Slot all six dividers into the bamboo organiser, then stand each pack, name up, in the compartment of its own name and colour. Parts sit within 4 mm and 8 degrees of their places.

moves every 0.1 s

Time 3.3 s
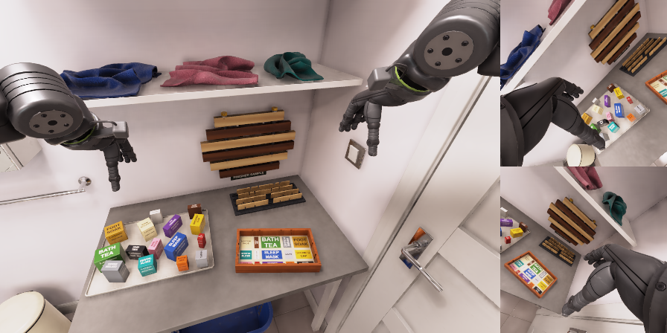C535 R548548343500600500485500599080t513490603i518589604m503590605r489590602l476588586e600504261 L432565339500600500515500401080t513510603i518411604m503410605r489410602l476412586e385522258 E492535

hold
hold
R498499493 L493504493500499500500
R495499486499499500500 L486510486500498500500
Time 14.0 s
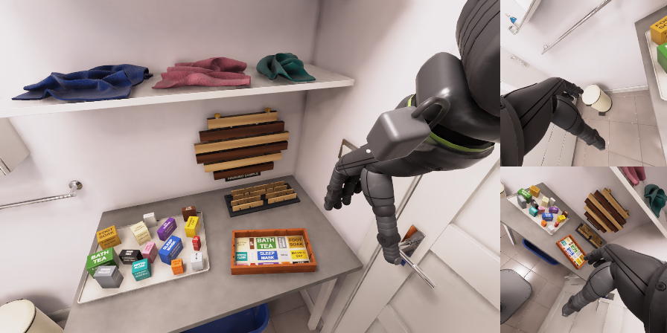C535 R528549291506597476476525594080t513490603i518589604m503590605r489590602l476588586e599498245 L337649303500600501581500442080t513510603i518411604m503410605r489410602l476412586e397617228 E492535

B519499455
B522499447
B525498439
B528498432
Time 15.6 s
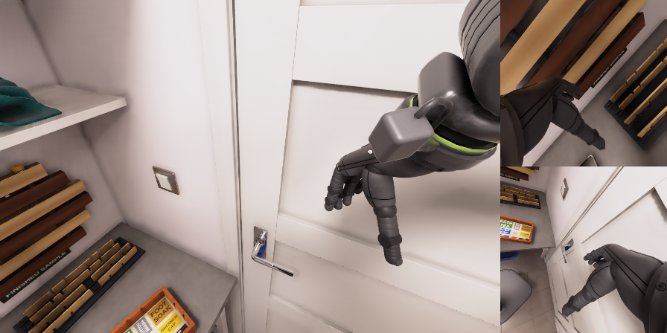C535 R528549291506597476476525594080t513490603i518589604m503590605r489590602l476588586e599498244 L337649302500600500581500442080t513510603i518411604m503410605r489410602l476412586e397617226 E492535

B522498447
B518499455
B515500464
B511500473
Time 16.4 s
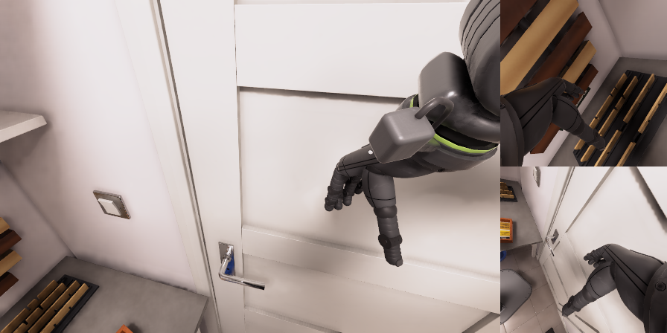C535 R528549291506597476476525594080t513490603i518589604m503590605r489590602l476588586e599498244 L337649302500600500581500442080t513510603i518411604m503410605r489410602l476412586e397617226 E492535

B500500499 E499509
E497533
E494566
E491594
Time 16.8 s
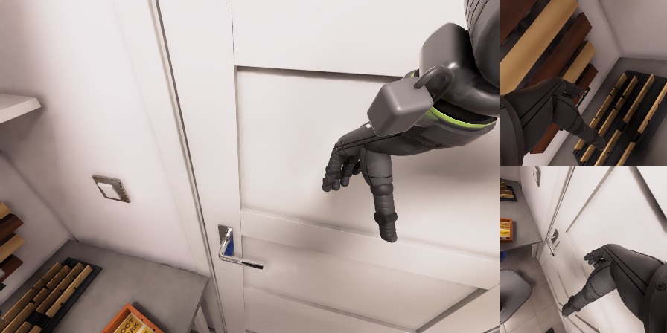C539 R528547292506597476475525594080t513490603i518589604m503590605r489590602l476588586e599497246 L336648302500600500582500442080t513510603i518411604m503410605r489410602l476412586e397615227 E491538

E489605
E490594
E493564
hold
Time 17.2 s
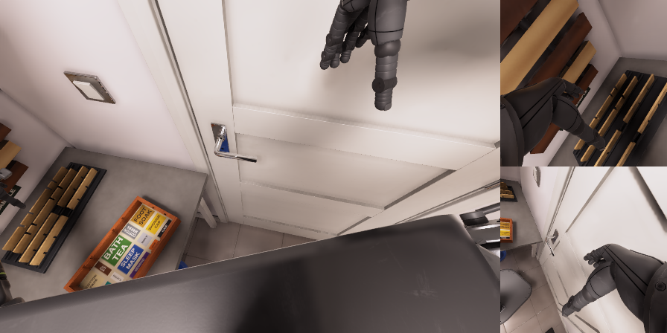C563 R525539299507597477472525593080t513490603i518589604m503590605r489590602l476588586e598488256 L333639302500600500584500446080t513510603i518411604m503410605r489410602l476412586e397606229 E489563

hold
hold
hold
hold
hold
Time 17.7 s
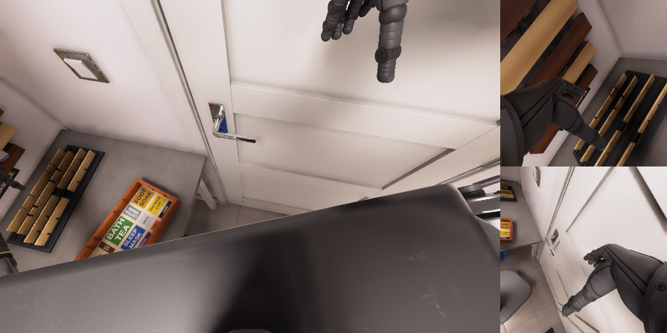C566 R524538300508597476471525592080t513490603i518589604m503590605r489590602l476588586e598487258 L333638302500600500584500446080t513510603i518411604m503410605r489410602l476412586e397606229 E488566

hold
Lr500501500
Li501500500r500515501l500505502
Li502500500m501500500r500540492l503528506
Lm502500500r502552467l506550491
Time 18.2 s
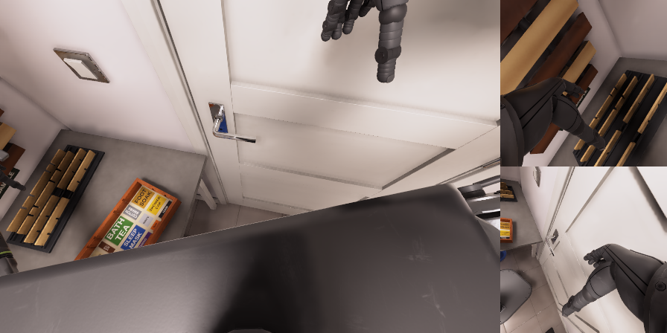C566 R524538300508597476471525592080t513490603i518589604m503590605r489590602l476588586e598487258 L333638302500600500584500446080t513510603i519411604m504410605r489429602l477422590e397606229 E488566

Lr502538454l506547467
Ll502526462
Lr501501484l501504474
Ll501499492
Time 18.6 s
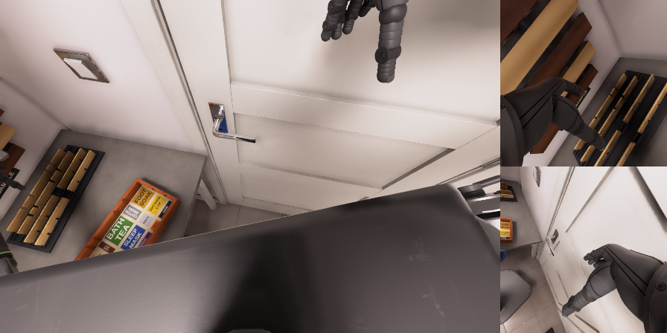C566 R524538300508597476471525592080t513490603i518589604m503590605r489590602l476588586e598487258 L333638302500600500584500446080t513511603i520411604m505410605r492466557l482468553e397606229 E488566

Lt500498501i500505501m500502500l501499496
L501501499500499500500t500493501i500511501m500508500r500500499l500500498
L500504500500498501500t500489501i500514501m500512500
L500507500500497501500t500488501i500512500m500512500
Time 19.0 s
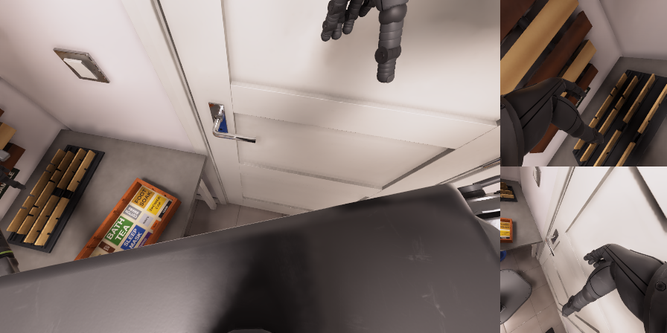C566 R524538300508597476471525592080t513490603i518589604m503590605r489590602l476588586e598487258 L333639302500600500585500447067t513502605i520424606m505420605r492466556l482467550e397606229 E488566

L499509501501495501500t500488500i500511500m500512500
L499513501501493501500t500488500i500511500m500512500
L498517502501491502500t500489500i500511500m500512500
L498521502501490502500t500489500i500512500m500512500
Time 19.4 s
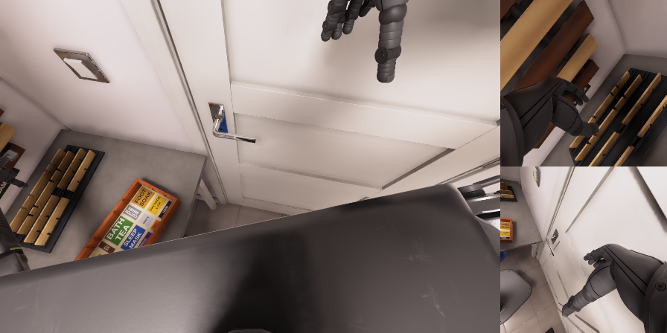C566 R524538300508597476471525592080t513490603i518589604m503590605r489590602l476588586e598487258 L332643302499600501588501453042t513489605i520436606m505433605r492466555l482467550e399607231 E488566

L497522502501489503500t500490500i500512500m500512500
L497524502501488503500t500490500i500506500m500511500
L496524503501487503500t500490500i500505500m500505500
L497524503501488503500t500496500m500504500
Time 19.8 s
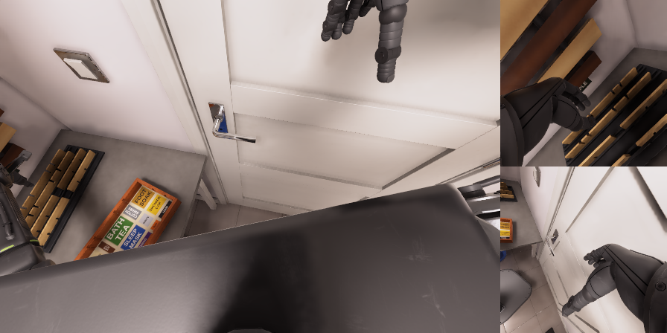C566 R524538300508597477471525592080t513490603i518589604m503590605r489590602l476588586e598487258 L331651303496600502594504466017t513476605i520447606m505446605r492466555l482467550e402609235 E488566

L497524502501489503500t500498500m500501500
L498523501500490503500t500495499i500503499m500504499
L498523501500492502500t500498500i500500499m500501500
L499519501500494502500i500499500
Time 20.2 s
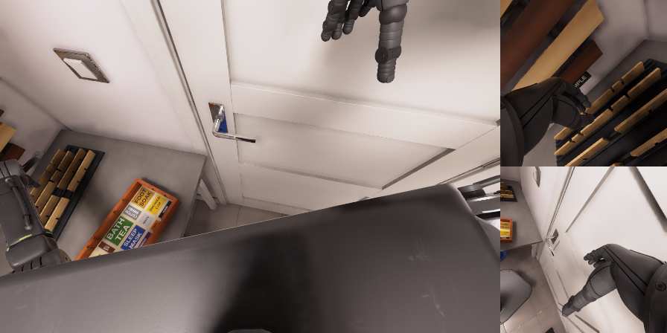C566 R524538300508597477471525592080t513490603i518589604m503590605r489590602l476588586e598487258 L329658304493600502597507475011t513473604i520450605m505449605r492466555l482467550e404610240 E488566

L500516500500496501500
L500512500
L500509500500498500500
L500506499
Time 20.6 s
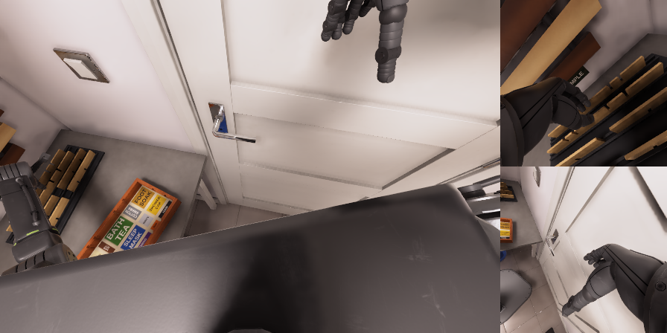C566 R524538300508597476471525592080t513490603i518589604m503590605r489590602l476588586e598487258 L329663304493600501597507479013t513474605i520448606m505448605r492466555l482467550e405610242 E488566

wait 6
L500499499
hold
hold
L500501499501500501500
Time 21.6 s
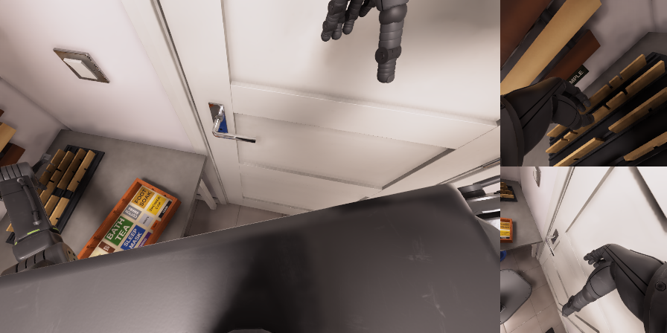C566 R524538300508597476471525592080t513490603i518589604m503590605r489590602l476588586e598487258 L329664304493600501598507479013t513474605i520448606m505448605r492466555l482467550e405610243 E488566

L500504499
L501510499
L501513499
L501513499
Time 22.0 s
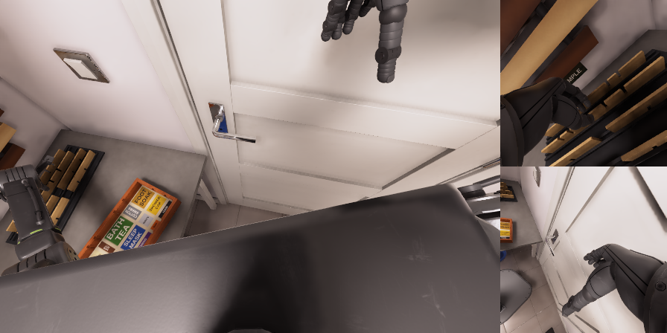C566 R524538300508597476471525592080t513490603i518589604m503590605r489590602l476588586e598487258 L329667304492600502598508479013t513474605i520448606m505448605r492466555l482467550e405610243 E488566

L501511499
hold
hold
hold
